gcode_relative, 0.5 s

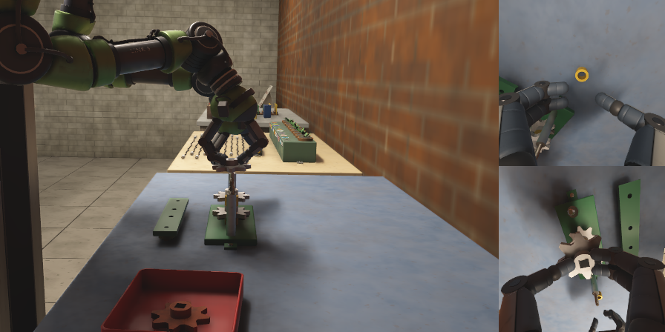R 381 -35 138, 0 0 -100, -99 16 0, 19, tips 0 -17 129, 12 19 131, -12 19 130. L 381 222 81, 0 0 -100, 86 51 -1, 35, tips 0 27 129, 12 -26 131, -12 -25 130. Base. Camera 388 -1014 320, 3 98 -18, 100 -2 2

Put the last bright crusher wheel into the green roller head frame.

T1 G91 G1 X0.3 Y1.9 Z-5.5 A-0.1 B0.2 C0.3 S3.5
T2 G91 G1 X0.4 Y1.8 Z-26.1 A-0.2 B0.3 C2.4 S35.1
